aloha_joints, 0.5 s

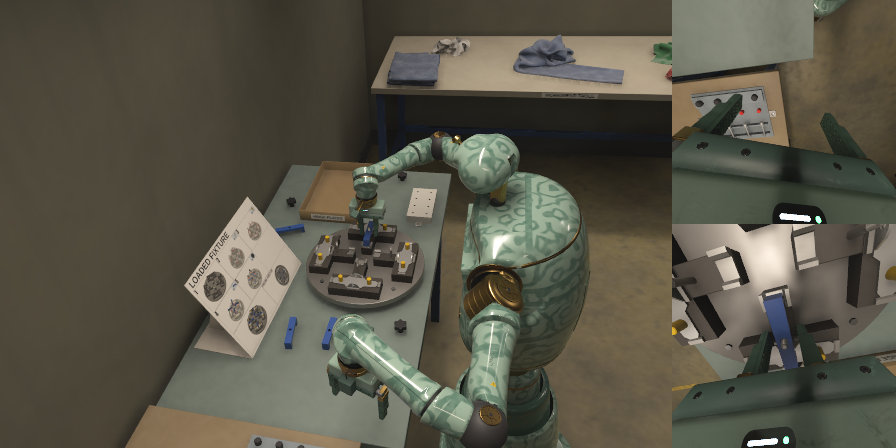R joints 87 57 -84 106 -132 107 -75, 478 -292 917, 0 -1 -100, 100 0 0, 36. L joints 132 94 -107 121 -133 133 -131, 341 451 1045, 0 0 -100, -94 34 0, 110. Torso joints 302. Base. Camera 105 1190 2126, 25 -76 -61, -97 -24 -9
[2.308, 1.649, -1.872, 2.116, -2.315, 2.318, -2.286, 1.00, 1.511, 0.989, -1.473, 1.844, -2.306, 1.860, -1.307, 0.33, 0.302, 0.000, 0.000, 0.000]

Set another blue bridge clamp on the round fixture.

[2.308, 1.649, -1.873, 2.115, -2.315, 2.317, -2.286, 1.00, 1.636, 0.921, -1.462, 1.852, -2.283, 1.999, -1.305, 0.33, 0.302, 0.000, 0.000, 0.000]
